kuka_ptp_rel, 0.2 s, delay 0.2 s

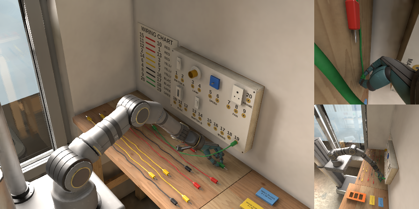R joints -8 68 -3 72 87 -37 -110, 646 -74 10, 1 -72 -69, 100 1 0, 3, tips 13 29 103, 13 52 104, 6 37 61. Torso joints 574. Base. Camera -183 -690 993, 52 64 -57, 77 -63 0

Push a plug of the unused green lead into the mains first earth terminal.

PTP_REL {A1 -0.30, A2 -3.79, A3 -0.73, A4 4.53, A5 -2.08, A6 1.05, A7 1.78}
GRIP(0.0)
SET_middle({middle_x 0.0, middle_y 0.0, middle_z -0.9})
